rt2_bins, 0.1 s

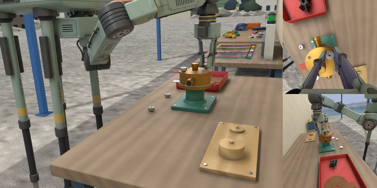R 698 49 166, 0 0 -100, 97 -25 0, 23. Base. Camera 900 -968 350, -41 86 -29, 91 42 -5

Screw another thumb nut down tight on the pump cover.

0 128 128 128 128 127 82 215 128 128 128
